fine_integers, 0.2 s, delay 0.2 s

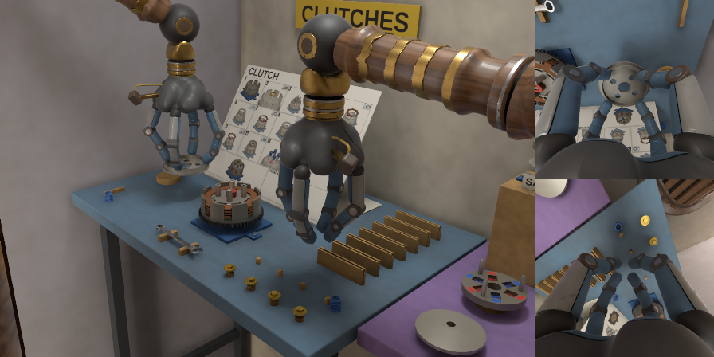R 534 -38 933, -1 0 -100, 2 100 0, 24, tips 0 -22 179, 22 0 179, 0 22 178, -22 0 179. L 720 381 923, 1 1 -100, -39 92 1, 72, tips 0 44 179, 48 2 180, 2 -48 179, -47 -2 179. Base. Camera -146 -354 1307, 80 48 -36, 52 -86 1
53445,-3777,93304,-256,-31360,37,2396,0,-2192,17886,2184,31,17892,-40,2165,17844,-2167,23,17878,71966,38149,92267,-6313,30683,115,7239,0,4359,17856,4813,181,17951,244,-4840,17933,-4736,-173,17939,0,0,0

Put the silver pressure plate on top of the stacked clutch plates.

53453,-3756,93300,-254,-31369,41,2385,0,-2192,17889,2227,22,17935,-26,2083,17831,-2108,88,17846,68055,28015,96054,-5469,30958,61,5743,0,1886,16690,1011,26,16152,-41,-1139,16233,-962,15,16148,-1,2,2
